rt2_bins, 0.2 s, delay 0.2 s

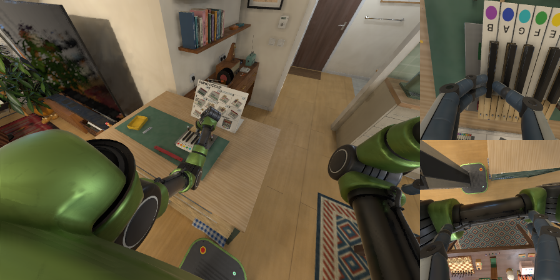R 271 -207 1447, 0 0 -100, 100 0 0, 126, tips 0 -75 146, 12 74 147, -12 74 147. L 636 399 962, 0 -2 -100, -2 100 -2, 7, tips 0 12 144, 12 -12 145, -12 -12 145. Base. Head 30 48. Camera 104 40 1663, 58 33 -75, 50 -87 0

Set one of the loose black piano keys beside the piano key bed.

0 128 128 128 128 128 128 0 128 128 128 128 128 128 128 128 128 128 128 134 128 128 128 255 128 128 128 128 128 128 128 128 128 128 128 128 128 128
